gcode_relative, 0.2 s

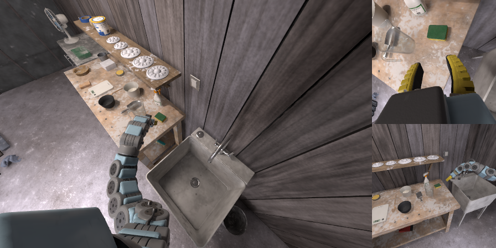R 221 619 1071, 18 55 -81, 81 -56 -20, 55. Base. Camera 248 63 1826, 22 48 -85, 91 -41 0

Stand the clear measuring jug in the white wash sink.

G91 G1 X0.0 Y0.0 Z0.0 A0.0 B0.0 C0.0 S54.2
M100 (base) -19.0 52.8 -0.1
